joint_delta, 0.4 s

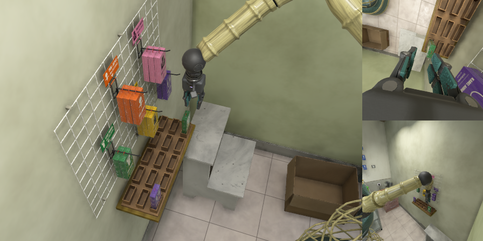R joints 127 43 23 94 117 56 130, 769 -450 252, -2 -6 -100, 97 -24 -1, 38. Torso joints 780. Base. Camera 740 496 1301, 5 -62 -78, -100 -8 0

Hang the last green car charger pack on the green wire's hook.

R429468501438488476495500
